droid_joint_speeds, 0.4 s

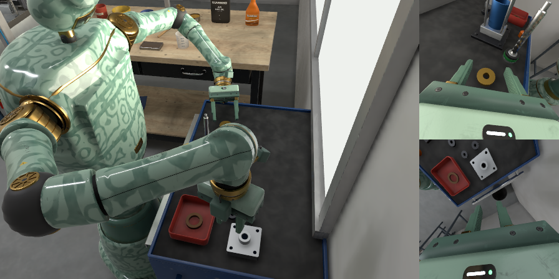R joints 118 47 -107 81 -112 115 102, 518 -325 242, 0 0 -100, 95 -32 0, 32. L joints 59 73 -86 110 152 -36 101, 406 203 47, 23 -85 -47, -97 -26 1, 70. Torso joints 414. Base. Camera 575 -636 795, -19 68 -71, 97 22 -5

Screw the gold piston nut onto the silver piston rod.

[-0.02, 0.00, 0.00, 0.00, 0.00, -0.02, 0.01, 0.71, -0.19, -0.09, 0.10, -0.13, 0.03, 0.00, -0.14, 0.36, 0.007, 0.000, 0.000, 0.000]
